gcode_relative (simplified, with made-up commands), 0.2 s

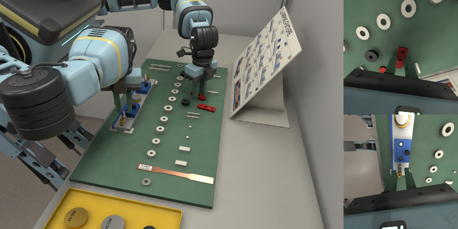R 366 -128 898, 1 0 -100, 96 27 1, 21. L 565 87 845, 0 0 -100, 59 80 0, 22. Base. Camera 633 -755 1385, -15 78 -61, 98 21 3

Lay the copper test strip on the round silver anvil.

T1 G91 G1 X17.1 Y-14.6 Z10.1 A0.0 B-0.1 C6.9 S21.0
T2 G91 G1 X0.0 Y0.0 Z0.0 A0.0 B0.0 C0.0 S0.0
